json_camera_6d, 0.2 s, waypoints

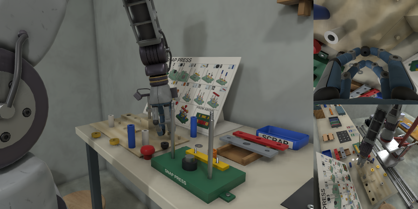R 33 82 733, 16 97 19, 22 -22 95, 18, tips 19 -18 146, 18 16 146, -18 4 146, -18 -6 146. Camera 1104, -2 -97 -22
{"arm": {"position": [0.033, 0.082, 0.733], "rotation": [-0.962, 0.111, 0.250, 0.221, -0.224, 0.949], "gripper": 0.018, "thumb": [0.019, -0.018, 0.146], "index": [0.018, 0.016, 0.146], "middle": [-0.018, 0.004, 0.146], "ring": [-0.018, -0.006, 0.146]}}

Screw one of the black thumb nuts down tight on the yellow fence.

{"arm": {"position": [0.064, 0.068, 0.710], "rotation": [-0.964, 0.113, 0.242, 0.213, -0.225, 0.951], "gripper": 0.003, "thumb": [0.019, -0.005, 0.141], "index": [0.018, -0.001, 0.138], "middle": [-0.018, -0.016, 0.136], "ring": [-0.018, 0.014, 0.136]}}
